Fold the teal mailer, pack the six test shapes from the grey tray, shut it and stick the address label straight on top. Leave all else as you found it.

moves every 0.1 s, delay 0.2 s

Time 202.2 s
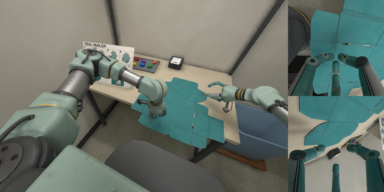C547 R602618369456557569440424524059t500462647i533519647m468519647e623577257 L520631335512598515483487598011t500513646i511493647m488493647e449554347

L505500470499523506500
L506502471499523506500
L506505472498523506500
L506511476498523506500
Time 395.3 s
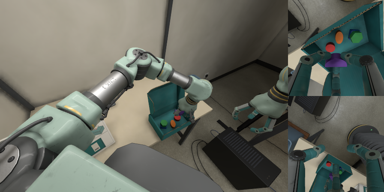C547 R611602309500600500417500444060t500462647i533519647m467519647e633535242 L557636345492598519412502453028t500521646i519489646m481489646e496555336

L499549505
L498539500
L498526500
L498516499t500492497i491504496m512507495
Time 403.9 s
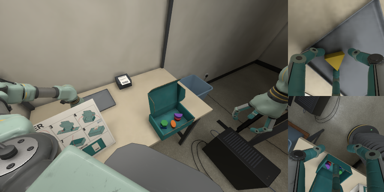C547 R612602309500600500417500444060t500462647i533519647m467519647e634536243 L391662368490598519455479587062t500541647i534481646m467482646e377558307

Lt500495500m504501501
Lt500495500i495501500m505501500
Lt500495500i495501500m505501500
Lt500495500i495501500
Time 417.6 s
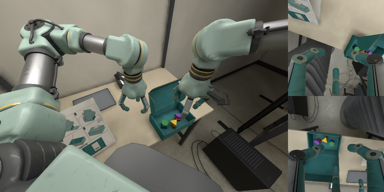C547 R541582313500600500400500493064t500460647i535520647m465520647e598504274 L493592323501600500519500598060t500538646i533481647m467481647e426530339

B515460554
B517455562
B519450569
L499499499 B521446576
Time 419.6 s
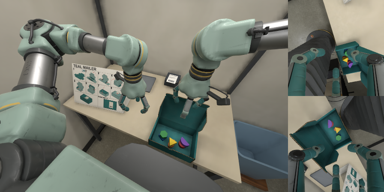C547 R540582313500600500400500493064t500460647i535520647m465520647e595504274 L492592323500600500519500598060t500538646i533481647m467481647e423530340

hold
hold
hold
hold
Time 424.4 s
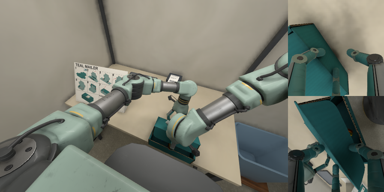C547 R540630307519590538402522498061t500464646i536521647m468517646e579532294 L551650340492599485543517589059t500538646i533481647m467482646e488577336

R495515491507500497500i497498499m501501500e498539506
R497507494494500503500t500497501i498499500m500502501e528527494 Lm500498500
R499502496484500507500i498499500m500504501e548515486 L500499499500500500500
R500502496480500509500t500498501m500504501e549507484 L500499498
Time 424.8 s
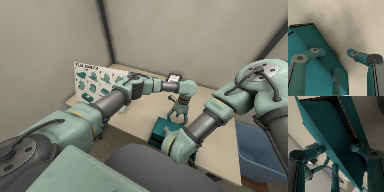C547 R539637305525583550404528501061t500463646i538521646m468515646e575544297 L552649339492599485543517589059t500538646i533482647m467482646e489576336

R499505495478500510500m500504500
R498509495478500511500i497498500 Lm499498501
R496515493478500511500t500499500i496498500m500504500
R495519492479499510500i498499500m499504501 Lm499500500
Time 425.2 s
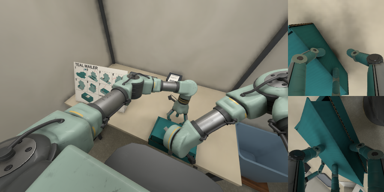C547 R538638303516594531402518496064t500461647i537521647m466517646e588546292 L551649339492598485543517589059t500538646i533481647m468481646e488576336

R496517494485499508500m500504501 Lm500501500
R498513496
R499507498m501503500
R499501498
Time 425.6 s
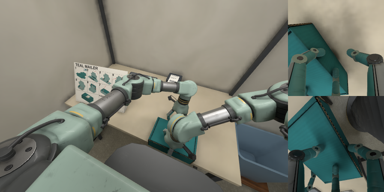C547 R537644301505599511400506493064t500460647i535520647m465520647e594551289 L551650339492598485543517589060t500538646i533481647m467481647e488577336

R499488498
R499476498
R499474499m500501500
Rm500498500
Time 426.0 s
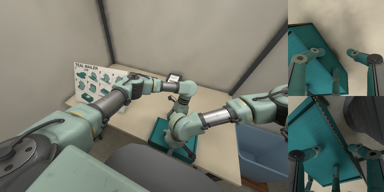C547 R536644300504599509400505493065t500460647i535520647m465522647e594549289 L551650339492599485543517589060t500538646i533481647m467481647e488576336

hold
hold
hold
hold
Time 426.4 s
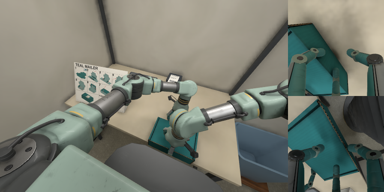C547 R536638300504599509400505493064t500460647i535520647m465520647e594545289 L551649339492599485543517589060t500538646i533481647m467481647e488576336

hold
R500499500
hold
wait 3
R516487502t500508500i493496500m507495500 L499477503
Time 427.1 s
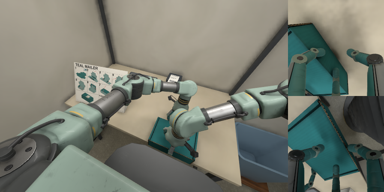C547 R537638300504599509400505493064t500460647i535520647m465520647e594545288 L551650339492599485543517589060t500538646i533481647m467481647e488576336

R532476504500499500500t500512500i489494500m510494500 L496457507
R539472503499493499500t500512500i489494500m511494500 L485443512503496499500
R535478500498486499500i493496500m507496500 L472444513506492499500
R528484497497480499500t500507498i492495497m509495497 L458449515508487498500e452459522
R524487498497477499500t500503500i497498500m503498500 L450454517509484497500e443462519
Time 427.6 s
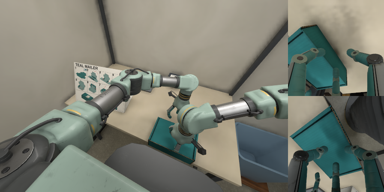C547 R546632301504599509401505489041t500472647i525515647m475515647e604539282 L549637342493599486542516590060t500538646i533481647m467481647e482567340

R522487498497475499500t500505499i493496498m507496498 L447456517509483497500
R522488498497475499500t500511495i485492493m514492493 L449459516509484497500
R523488498497475499500t500501500i498499500m502499500 L464470511507488498500
R523489497497476500500t500496502i505503503m495503503 L480484505
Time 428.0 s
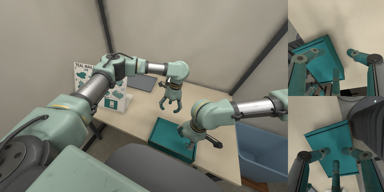C547 R554628301503600507407505464026t500478646i518510645m482510645e612537275 L534623348498600496526505597060t500538646i533481647m467481647e463555346

R524488497497475500500 L494494500
R524489497497475500500e520503479
R524488497497475500500
R523488497497475500500
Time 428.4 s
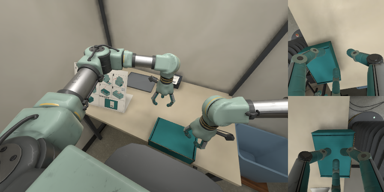C547 R562625300502600504420504440028t500477646i519511646m481511646e618537268 L527617351500600500518500598060t500538646i533481647m467481647e457552347

R522488497498476501500
R521488498498477501500
R515491498499483501500
R508495499499490500500
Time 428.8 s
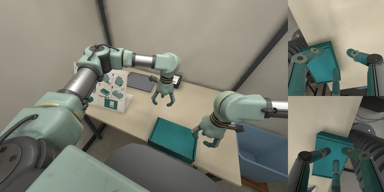C547 R569621299500600501440501420030t500477647i520512647m480512647e624537261 L527617351500600500518500598060t500538646i533481647m467481647e457551347

hold
hold
hold
hold
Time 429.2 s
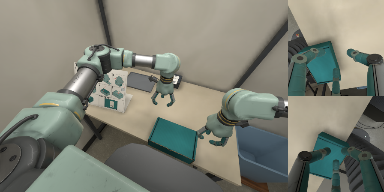C547 R572620299500600500450500414030t500477647i520512647m480512647e625537260 L527617351500600500518500598060t500538646i533481647m467481647e457551347

hold
B503500500
B512500500
B524500501
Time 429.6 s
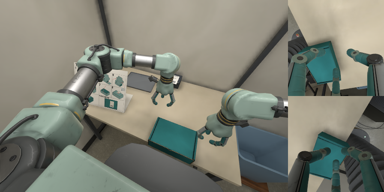C547 R572620299500600500450500414030t500477647i520512647m480512647e625537260 L527617351500600500518500598060t500538646i533481647m467481647e457551347

B534500501
L502502504499500500500 B537499501
R501500502 B533499501
B523500501
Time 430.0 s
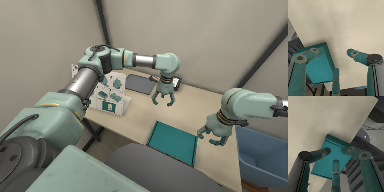C547 R573620300500600500450500414030t500477647i520512647m480512647e625537260 L528617352500600500518500598060t500538646i533481647m467481647e458552347

hold
hold
hold
hold
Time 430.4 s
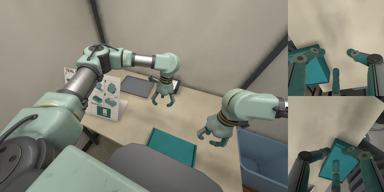C547 R571620298500600500450500413030t500477647i520512647m480512647e624536257 L527617349500600500518500598060t500538646i533481647m467481647e456551345

hold
hold
hold
hold
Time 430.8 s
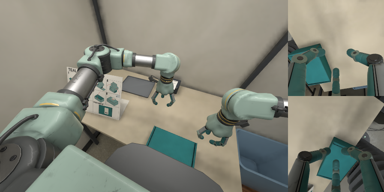C547 R572620300500600500450500414030t500477647i520512647m480512647e625537260 L528617351500600500518500598060t500538646i533481647m467481647e458552347

hold
hold
hold
hold
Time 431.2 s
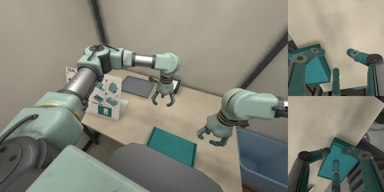C547 R572619299500600500450500414030t500477647i520512647m480512647e625537260 L527617350500600500518500598060t500538646i533481647m467481647e457551347

L500497501i499500500m501501500
L499486503502498498500t500491501i492505500m509505500
L499476507505496495500t500489501i489506500m511506500
L501479514509493491500t500492500i493504500m507504500
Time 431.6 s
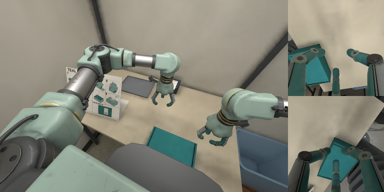C547 R572620299500600500450500414030t500477647i520512647m480512647e625537259 L527616351500600500518500598056t500536647i531482647m469482647e457551347

L503491522512491488500t500495498i493504498m507504498
L506504527513489486500t500497500i497501500m503502500
L507510530513489484500t500495499i495503498m506503498
L508511530513489483500t500492497i491505496m510505496
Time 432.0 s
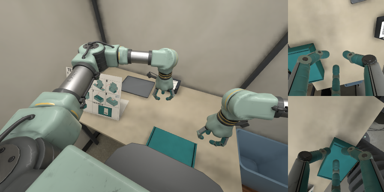C547 R572620299500600500450500414030t500477647i520512647m480512647e625537260 L529612358511599512508487599035t500526646i522487646m478488646e452550347

L507511530513489483500t500501500i501500500m499499500
L507511530512489483500t500503501m496498502
L507511530512489483500t500504502i505497503
L508511530511490482500
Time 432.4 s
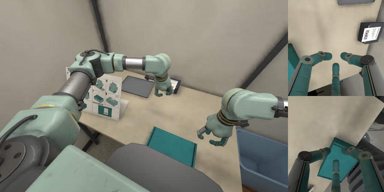C547 R572620299500600500450500414030t500477647i520512647m480512647e625537259 L532616368527592527492474596030t500524646i519489645m481489646e446559346

L508512530511490481500
L508512530511491481500
L508512530511491481500
L508511530510491480500
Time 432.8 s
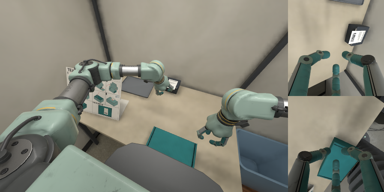C547 R572620299500600500450500414030t500477647i520512647m480512647e625537259 L536620379540582541475466591034t500525647i522487647m479488647e442569345

L507511530510491480500
L507512530510492479500
L508513530509493479500
L509517527508494480500
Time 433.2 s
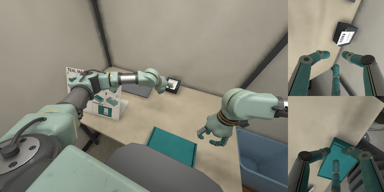C547 R572620299500600500450500414030t500477647i520512647m480512647e625537259 L539624389552566554458464584034t500525647i522487647m479488647e439579341

L509522524507495483500
L509526517505496488500
L508525511
L505518505
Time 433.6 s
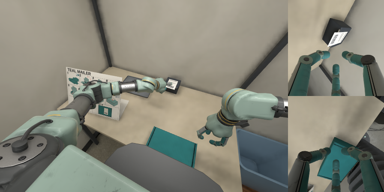C547 R572620299500600500450500414030t500477647i520512647m480512647e625537259 L542630398560551562447468578034t500525647i522487647m479488647e441591337

hold
hold
hold
hold
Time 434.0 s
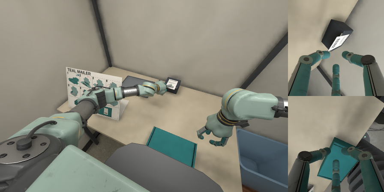C547 R572620299500600500450500414030t500477647i520512647m480512647e625537259 L543635400561549563445468577034t500525647i522487647m479488647e443595335

L504507504507500497500
L508516509513500494500
L510524511517500491500
L511525513518500491500
L512524514515500493500
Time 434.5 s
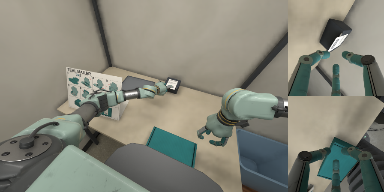C547 R572620299500600500450500414030t500477647i520512647m480512647e625537260 L546638403563538567443463574034t500525647i522487647m479488647e447602331

L514522516511500495500
L515517517
L516511516503500499500
L511506510
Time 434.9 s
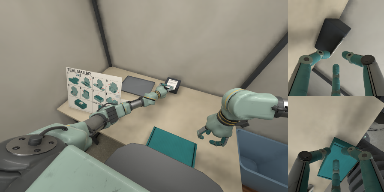C547 R572620299500600500450500414030t500477647i520512647m480512647e625537260 L550645409566524571441458569034t500525647i522487647m479488647e459613322

L506501505
hold
Lt500496500i496502500m504502500
Lt500495500i495503500m505503500
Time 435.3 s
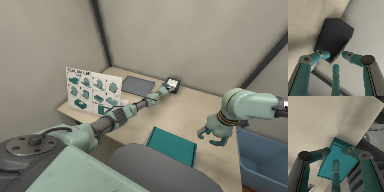C547 R572620299500600500450500414030t500477647i520512647m480512647e625537260 L553648411566524572441457568034t500525647i522487647m479488647e467613320

Lt500495500i495503500
Lt500495500i495503500m505503500
Lt500495500i495503500m505503500
Lt500495500i495503500m505503500
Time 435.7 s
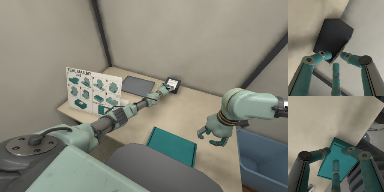C547 R572620299500600500450500414030t500477647i520512647m480512647e625537260 L553647411566524572441457568022t500519647i516490647m484491647e467613321

Lt500495500i495503500m505503500
Lt500495500i495503500m505503500
Lt500495500i495503500m505503500
Lt500495500i495503500m505503500
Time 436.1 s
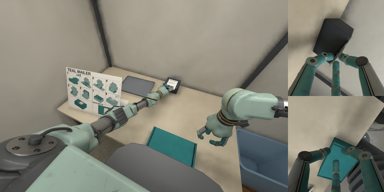C547 R572620299500600500450500414030t500477647i520512647m480512647e625537260 L553647411566524572441457568009t500513647i511494647m489494647e467613321

Lt500494499i494503499m506503499
Lt500494499i498501499m501500499
Lt500496498i494504497m505503497
Lt500491495i486508491m513507492
Lt500485491i479512486m520511487
